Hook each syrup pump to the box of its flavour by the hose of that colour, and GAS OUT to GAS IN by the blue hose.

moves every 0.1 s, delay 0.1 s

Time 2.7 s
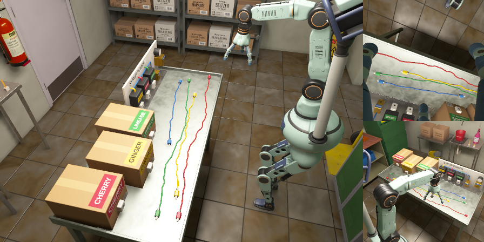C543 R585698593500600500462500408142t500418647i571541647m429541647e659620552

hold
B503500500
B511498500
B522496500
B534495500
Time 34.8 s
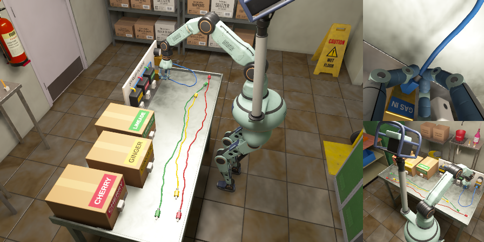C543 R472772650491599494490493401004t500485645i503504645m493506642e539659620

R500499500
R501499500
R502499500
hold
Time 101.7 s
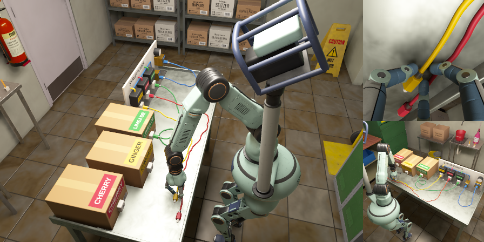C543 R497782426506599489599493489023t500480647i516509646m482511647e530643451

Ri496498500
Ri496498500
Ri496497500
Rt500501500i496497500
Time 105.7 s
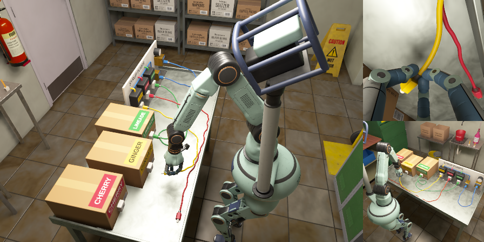C543 R490769446493599492521494402005t500483646i502504646m492505642e540634463

R485505504501518500500
R487504503501518500500
R490502503500515500500
R494502502500511501500
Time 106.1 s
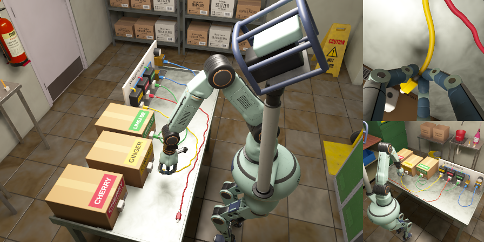C543 R484771448491599495495494400005t500483646i502504646m492505642e536637463

R497501501
R499500500500501500500
hold
hold
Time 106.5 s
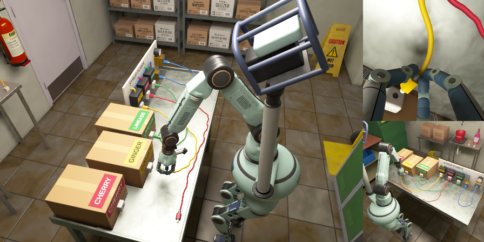C543 R483771448491599495491494401005t500483646i502504646m492505642e536637463

R496500502500501500500
R493500503
R492500503500501500500
R492500503
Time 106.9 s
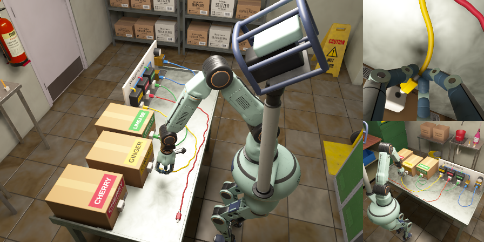C543 R481771449491599495489494401005t500483646i502504646m492505642e535638463

R492500502
R492500502
R492500502
R492500502
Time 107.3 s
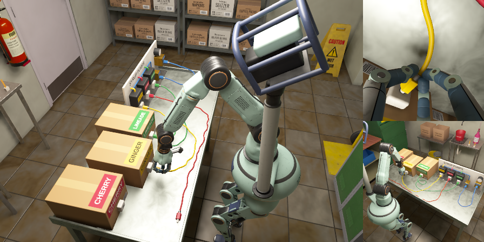C543 R478772450491599495489494401004t500483646i502504646m492505642e533639463

R490500502t500522488i473481476m518489487
R488500503t500525485i471480471m521487483
R489500503t500527483i468478466m523486480
R488499502t500528482i466477464m524485478
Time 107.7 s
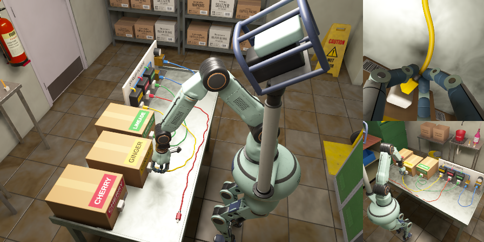C543 R476772451492600495489494401004t500484646i502505647m493505642e532640463

Rm524485479
R492500502
hold
hold
R496500500
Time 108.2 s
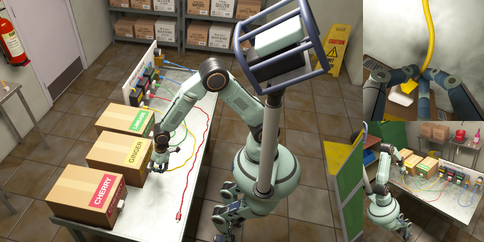C543 R475772451492600495489494401004t500484646i502504647m493505642e531640464

R500500499
R501500500
R501500500
hold
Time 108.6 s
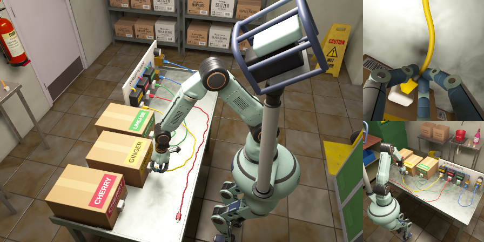C543 R475771451491599495489494401004t500484646i502504646m493504642e532640464

Rt500524486i471481472m519489485
Rt500520489i475483477m516491489
R501500499
Ri475483478
R500501500t500514493i485488486m509495494
Rt500500498i505500496m495503501
Rt500491501i520508500m485508504
R500500500t500489501i523509501m485508505
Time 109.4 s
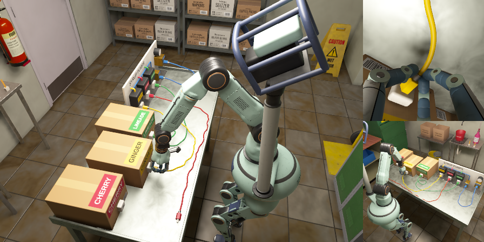C543 R475772450491599495489494401012t500480645i506507644m490507642e532640463

Rt500490501i523509502m486507504
R499500500t500496501i509504501m490504503
Ri501501500m496501501
Rt500501500m499500500
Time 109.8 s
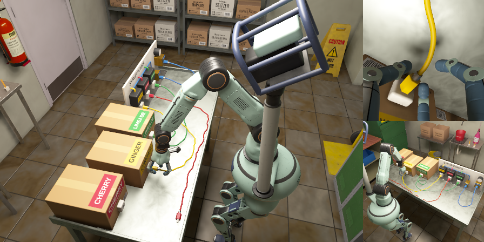C543 R475772450491599495489494401041t500472647i525514646m475514647e532640463

hold
hold
R502496500t500503499i498499499m503499499
R504492499500499500500t500508498i492495497m510495497
R507487498500496500500t500503499i497498499m504498499
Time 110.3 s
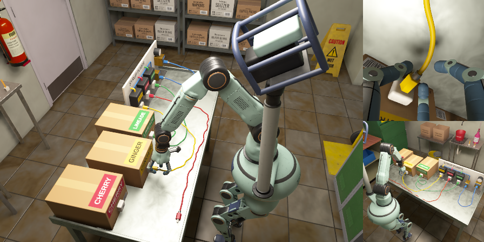C543 R476770450491599495490494401033t500476646i522512645m479512646e533639463

R510483497500491500500t500507498i491495497m509495497
R513479495500486500500t500497501i503502502m496502502
R514478492500484500500
R515480486499483500500
